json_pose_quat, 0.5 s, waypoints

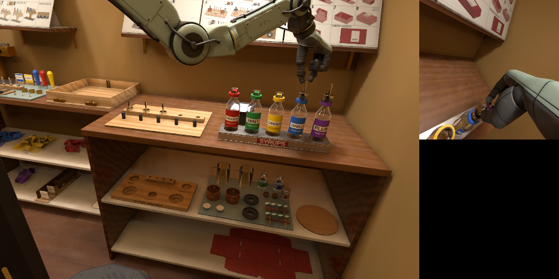R 793 -284 270, 5 -2 -100, 92 -38 6, 9, tips 20 36 148, 21 76 150, 8 53 88, -13 48 80. Base. Camera -76 -617 439, 66 60 -45, 69 -72 4
{"arm": {"position": [0.793, -0.284, 0.270], "rotation": [0.023, 0.830, 0.557, 0.017], "gripper": 0.009, "thumb": [0.020, 0.036, 0.148], "index": [0.021, 0.076, 0.150], "middle": [0.008, 0.053, 0.088], "ring": [-0.013, 0.048, 0.080]}, "base": [0.000, 0.000, 0.000]}

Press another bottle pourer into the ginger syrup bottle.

{"arm": {"position": [0.759, -0.203, 0.289], "rotation": [0.021, 0.827, 0.561, 0.013]}}
